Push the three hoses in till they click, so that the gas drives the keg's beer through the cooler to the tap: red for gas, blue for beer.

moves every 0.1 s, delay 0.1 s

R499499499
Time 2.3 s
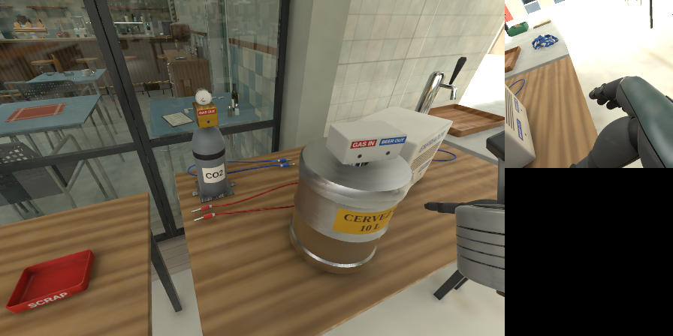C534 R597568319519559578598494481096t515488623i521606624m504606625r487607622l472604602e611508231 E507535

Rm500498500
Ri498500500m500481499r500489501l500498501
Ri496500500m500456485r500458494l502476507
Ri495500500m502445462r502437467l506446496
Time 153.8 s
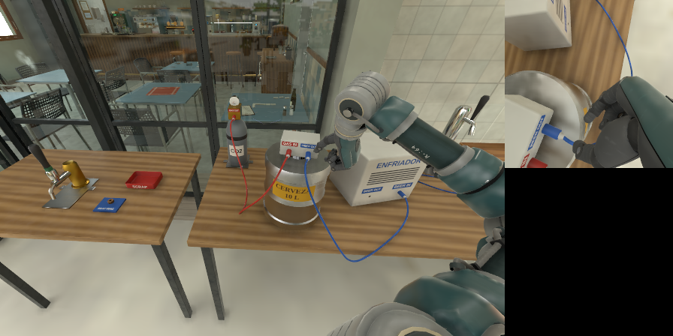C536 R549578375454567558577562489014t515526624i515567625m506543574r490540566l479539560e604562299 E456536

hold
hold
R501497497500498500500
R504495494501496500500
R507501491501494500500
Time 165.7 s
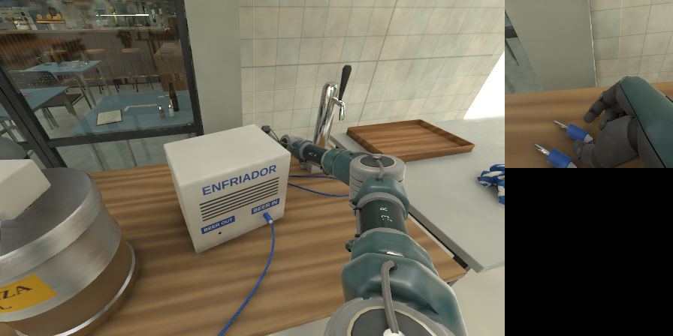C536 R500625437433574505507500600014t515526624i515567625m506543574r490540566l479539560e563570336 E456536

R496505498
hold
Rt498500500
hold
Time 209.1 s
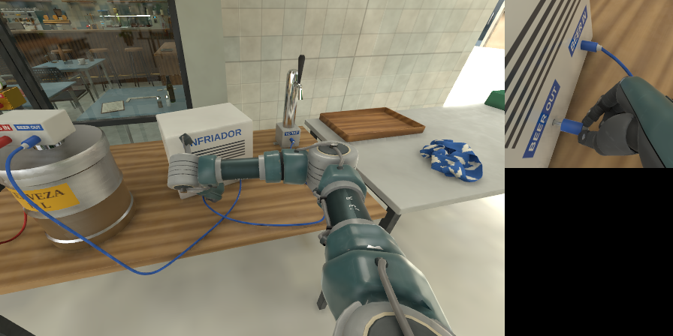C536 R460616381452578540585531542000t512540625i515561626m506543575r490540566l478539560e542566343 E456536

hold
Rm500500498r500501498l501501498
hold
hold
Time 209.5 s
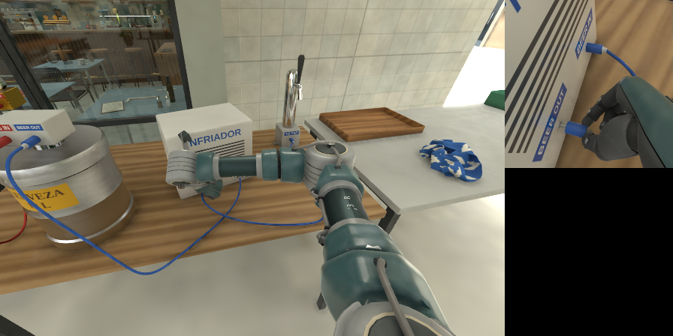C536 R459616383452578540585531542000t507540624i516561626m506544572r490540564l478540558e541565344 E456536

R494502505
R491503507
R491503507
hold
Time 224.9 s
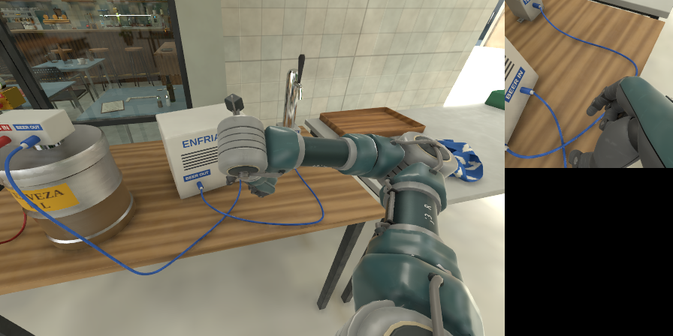C536 R495582351451577540585531543032t515514624i515579625m507544574r490540566l479539559e574556332 E456536

hold
hold
hold
hold
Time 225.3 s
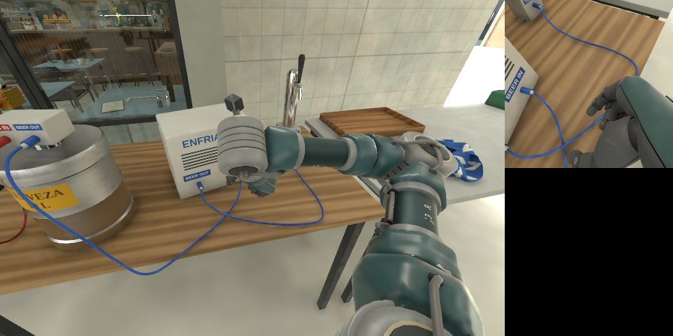C536 R495582351451577540585531543032t515514624i515579625m507544574r490540566l479539559e574556332 E456536

done
